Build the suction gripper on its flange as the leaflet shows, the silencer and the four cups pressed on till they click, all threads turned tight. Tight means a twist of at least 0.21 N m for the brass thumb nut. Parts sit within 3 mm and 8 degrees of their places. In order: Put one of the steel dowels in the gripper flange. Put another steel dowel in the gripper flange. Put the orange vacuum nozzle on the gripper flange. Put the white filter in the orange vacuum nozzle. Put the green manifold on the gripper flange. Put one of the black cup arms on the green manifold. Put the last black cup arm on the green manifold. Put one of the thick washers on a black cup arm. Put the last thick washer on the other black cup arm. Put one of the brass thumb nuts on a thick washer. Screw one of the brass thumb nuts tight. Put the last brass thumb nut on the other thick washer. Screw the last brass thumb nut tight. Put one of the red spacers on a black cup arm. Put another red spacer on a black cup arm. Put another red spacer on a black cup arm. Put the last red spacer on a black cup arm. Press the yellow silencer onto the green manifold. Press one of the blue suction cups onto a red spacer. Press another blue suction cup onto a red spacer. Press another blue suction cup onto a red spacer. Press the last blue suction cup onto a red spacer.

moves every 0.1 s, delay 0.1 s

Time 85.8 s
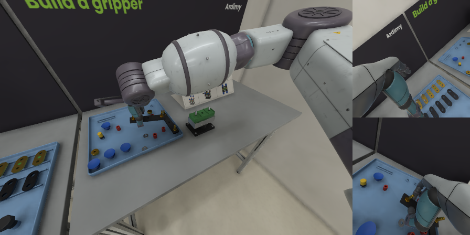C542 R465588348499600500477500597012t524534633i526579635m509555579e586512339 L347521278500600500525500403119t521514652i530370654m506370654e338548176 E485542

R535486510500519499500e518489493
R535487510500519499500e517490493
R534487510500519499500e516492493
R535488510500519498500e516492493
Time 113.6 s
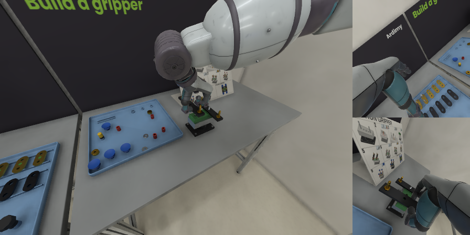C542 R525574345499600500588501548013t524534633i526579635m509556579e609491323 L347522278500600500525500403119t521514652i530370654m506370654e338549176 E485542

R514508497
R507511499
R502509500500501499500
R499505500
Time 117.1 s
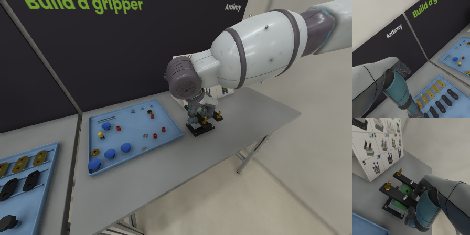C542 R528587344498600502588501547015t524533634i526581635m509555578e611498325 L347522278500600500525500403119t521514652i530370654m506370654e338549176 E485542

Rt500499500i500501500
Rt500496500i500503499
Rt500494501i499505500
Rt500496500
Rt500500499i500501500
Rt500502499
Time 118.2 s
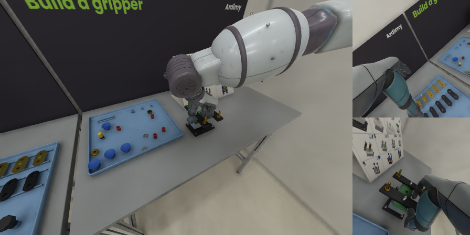C542 R528583344498600502588501547018t524531633i525585635m509554590e612497324 L347522278500600500525500403119t521514652i530370654m506370654e338549176 E485542

R498478500m499501504
R491482499500498499500
R482489499500495499500m500500502
R471498499500492500500
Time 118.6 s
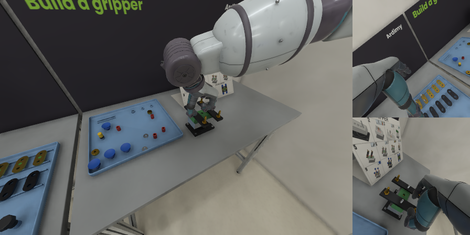C542 R524577344499600502586500550018t524532633i525585635m508555593e609492324 L347522278500600500525500403119t521514652i530370654m506370654e338549176 E485542

R463505497499490500500e468495513
R457511496499488500500e461496515
R453514495500487500500e457500517
R452516495500487500500e456504517
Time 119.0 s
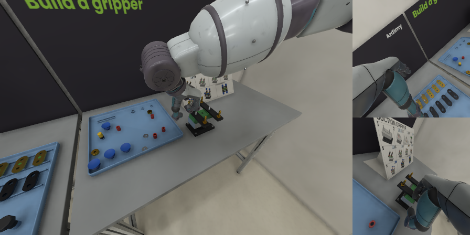C542 R506581342499600501577500564018t524532633i525585635m509555593e593491330 L347522278500600500525500403119t521514652i530370654m506370654e338549176 E485542

R452517496500487500500e456505515
R453519496499487500500e457507513
R454520495500487501500e459508511
R457520495500487501500e463511510
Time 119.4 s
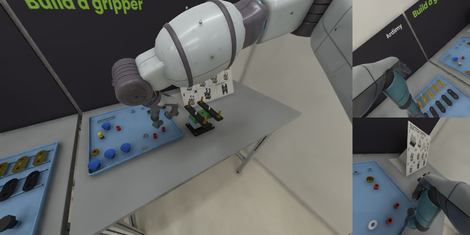C542 R486589340500600500563500578018t524532633i525585635m509555593e573493336 L347522278500600500525500403119t521514652i530370654m506370654e338549176 E485542

R460520496500488501500e465511508
R467520497500491501500
R473520498500493501500
R481519499500495501500
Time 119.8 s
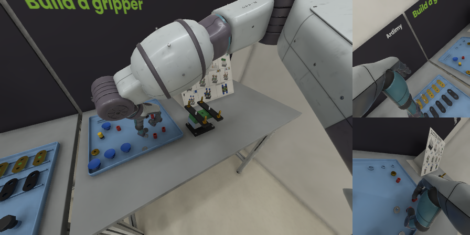C542 R471597339500600500551500586018t524532633i525585635m509555593e559498339 L347522278500600500525500403119t521514652i530370654m506370654e338549176 E485542

R487518499500496501500
R494514500
R498510500
R500505500e498500500
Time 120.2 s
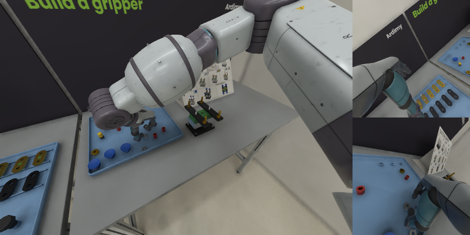C542 R468603338500600500548500588018t524532633i525585635m509555593e555503340 L347522278500600500525500403119t521514652i530370654m506370654e338549176 E485542

R500501500500500500500
R500499500
hold
hold
hold
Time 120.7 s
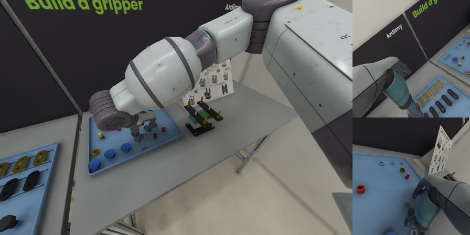C542 R468604339500600500548500588018t524532633i525585635m509555593e555502340 L347522278500600500525500403119t521514652i530370654m506370654e338549176 E485542

hold
R499505501
R498510502
R498512502
R499510501
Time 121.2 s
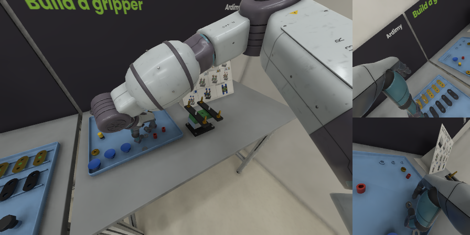C542 R467607339500600500548500588018t524532633i525585635m509555593e554505341 L347522278500600500525500403119t521514652i530370654m506370654e338549176 E485542

R500508500
R500506499
hold
R500502500
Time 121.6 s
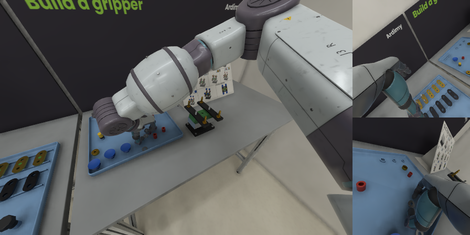C542 R467609339500600500548500588018t524532633i525585634m509555593e553506341 L347522278500600500525500403119t521514652i530370654m506370654e338549176 E485542

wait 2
Rt500501500i500499501
Rt500505500i500496501
hold
Ri500496501
Ri501495500
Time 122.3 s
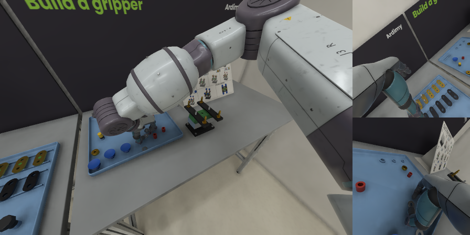C542 R467609340500600500548500588012t524536633i526582635m509555593e553506341 L347522278500600500525500403119t521514652i530370654m506370654e338549176 E485542

Rt500501500
Rt500501500i501495500
Rt500502500i500496500
Rt500502500i500496501
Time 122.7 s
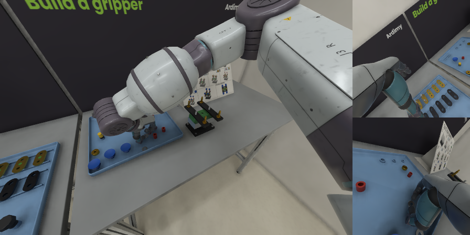C542 R467609340500600500548500588008t524538633i527578635m509555593e553506341 L347522278500600500525500403119t521514652i530370654m506370654e338549176 E485542

Rt500498500i500496501
Ri501496501
Ri501495500
Ri501495500
Rt500501500i500499500
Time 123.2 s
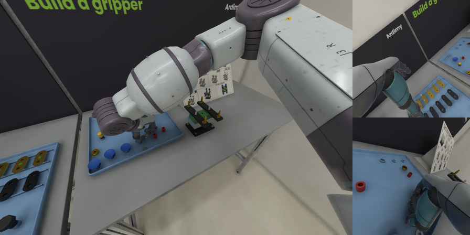C542 R467609340500600500548500588008t524536633i527574635m509555593e553506341 L347522278500600500525500403119t521514652i530370654m506370654e338549176 E485542

Rt500504499i500498499m500500498
Rt500505499m500499496
R500501499i500497499
R501494499m500500496
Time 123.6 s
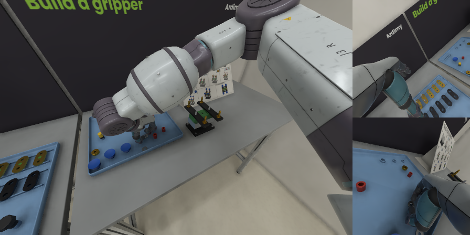C542 R467609339500600500548500588007t524537633i527574635m509554590e553506341 L347522278500600500525500403119t521514652i530370654m506370654e338549176 E485542

R503486500500501500500m500500496
R511479502500504500500i501496498m500500496e513486496
R520475504500507500500m500500496e519482494
R530472506500510500500e528482493
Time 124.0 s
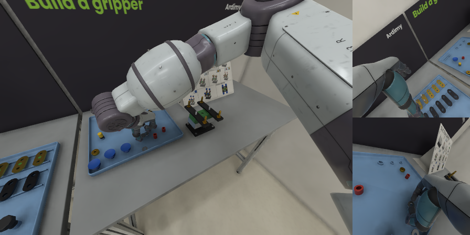C542 R470603340500600500552500586007t524537634i527574636m509554585e559501340 L347522278500600500525500403119t521514652i530370654m506370654e338549176 E485542

R536472507500512499500m500500497e533484493
R540473508499514499500e537486492
R542474509499515499500m500501498e539488491
R544476509500516499500e539490490
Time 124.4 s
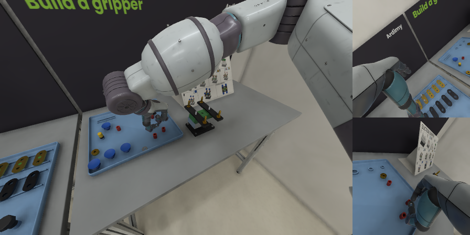C542 R488590343499600500569501573007t524537634i527574635m509554582e575495336 L347522278500600500525500403119t521514652i530370654m506370654e338549176 E485542

R544477509500516499500e539492489
R544478509500515499500e538492487
R543479510500515499500e537492486
R540482509499514499500e533496487
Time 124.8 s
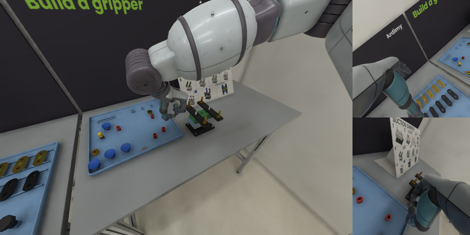C542 R505581347499600500582501558007t524537634i527574635m509555581e592491331 L347522278500600500525500403119t521514652i530370654m506370654e338549176 E485542

R536485508499513499500e529498488
R531490507500512499500e524499490
R527495506500510499500e520501492
R520503504500507499500
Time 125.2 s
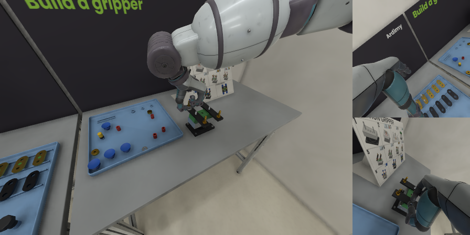C542 R519575350499600500591501542007t524537634i527574635m509555581e604491326 L347522278500600500525500403119t521514652i530370654m506370654e338549176 E485542

R513508502500504499500
R506510501500502499500
R501509501
R499505500
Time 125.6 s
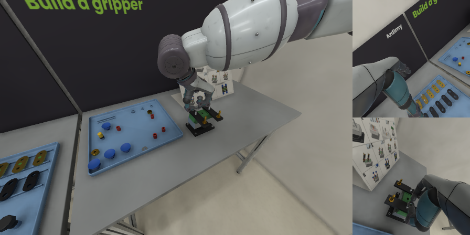C542 R524579351500600500593500537007t524537634i527574635m509555581e605494326 L347522278500600500525500403119t521514652i530370654m506370654e338549176 E485542

R500501500
hold
hold
hold
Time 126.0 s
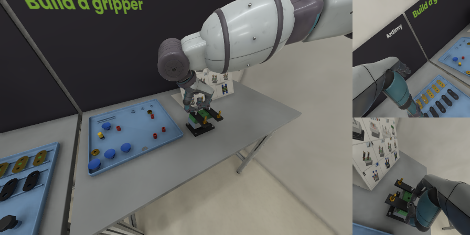C542 R524579351500600500593500537007t524537634i527574635m509555581e605494326 L347522278500600500525500403119t521514652i530370654m506370654e338549176 E485542

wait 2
R501501500501500501500
R501501500502500503500
R502501500502500503500
R502502500502500502500
